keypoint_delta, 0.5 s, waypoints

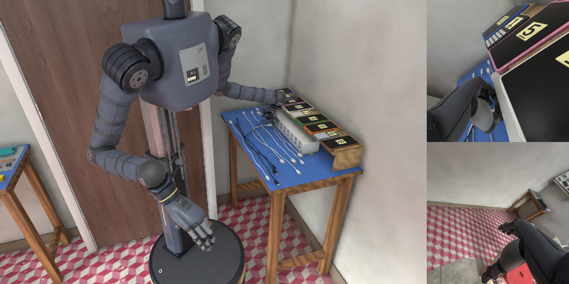R -89 661 548, 0 100 0, 88 0 -48, 96, tips 15 -12 123, 21 106 124, 4 106 125, -13 107 122, -28 104 102. L 291 805 1434, 4 100 1, 29 0 -96, 0, tips 17 -39 107, 19 -51 108, 6 -43 73, -10 -40 65, -21 -39 58. Base. Camera 830, -3 54 84, 100 5 0

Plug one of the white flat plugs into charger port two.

R500500500t500500500i500500500m500500500r500500500l500500500 L489496490497501500495500508t500504499i499493499m500500501r500499501l500500501 B500500500
